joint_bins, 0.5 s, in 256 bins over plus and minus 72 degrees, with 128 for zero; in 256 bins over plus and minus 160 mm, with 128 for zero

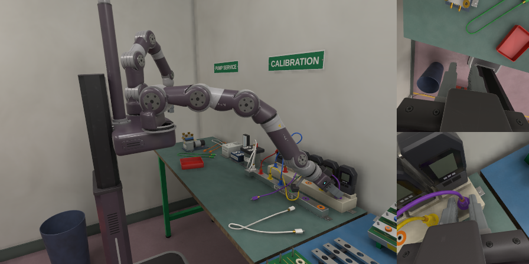R joints 33 89 -2 60 -33 -18 24, 636 -516 68, 71 -26 -66, -35 -94 -1, 23. L joints 42 -3 38 105 0 40 -36, 294 395 304, 0 0 -100, 10 -99 0, 23. Torso joints 822. Base. Camera -149 -1020 533, 40 88 -25, 91 -42 -5

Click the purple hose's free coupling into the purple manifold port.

129 110 137 148 147 119 110 61 128 128 128 128 128 128 128 62 128 128 128 128
